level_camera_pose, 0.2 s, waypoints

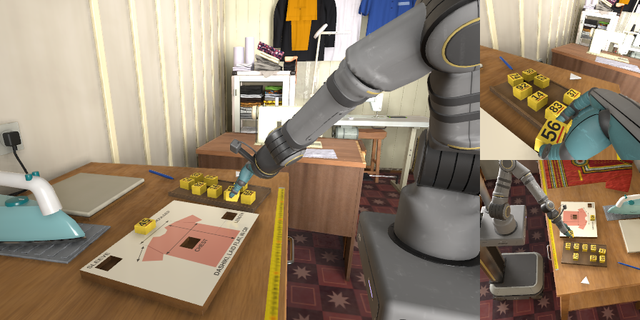R -15 277 648, -58 81 10, 17 -1 99, 20, tips 12 17 105, 12 61 105, 6 37 56. Base. Camera 347, 0 29 96, 100 0 0
R496569412442581510517499599020t500500500i500500500m500500500 B500500500

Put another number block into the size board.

R488570397441579515523500597005t500507499i501495499
